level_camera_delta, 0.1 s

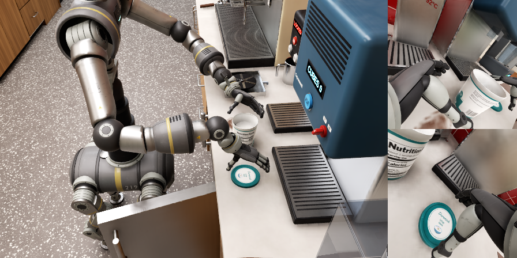R 138 796 709, 1 100 -10, 100 -1 4, 81, tips 13 -20 98, 18 100 98, 3 100 99, -11 100 96, -24 97 79. L 159 760 949, -13 34 -93, -99 0 14, 81, tips 13 21 98, 18 -99 98, 3 -100 99, -11 -100 97, -24 -97 79. Camera 1739, -3 66 75, 100 4 0

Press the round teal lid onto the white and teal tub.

R498510499t500501500i500499500m500501500r500500500l500501500 L497504480500500500500t500494502i500502501m500501500r500502501l500502502
